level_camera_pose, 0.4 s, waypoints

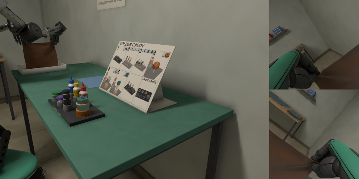R -670 123 1607, -29 90 32, -58 -43 69, 0, tips 15 44 124, 21 51 126, 2 47 125, -13 47 122, -27 49 110. L -832 110 1488, -7 90 43, 39 42 -82, 0, tips 11 -45 123, 21 -50 125, 4 -51 127, -12 -47 122, -28 -49 109. Base. Camera 334, 0 30 95, 100 0 0
R333531652471590532442457569000t500500500i500500500m500500500r500500500l500500500 L292528622493590543539542418000t500500500i500500500m500500500r500500500l500500500 B500500500

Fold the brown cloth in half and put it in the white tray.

R329536656473591531442459570000t505533481i498478489m502490494l500501500 L288533627492592539541539418000t508469483i498521490m501514492
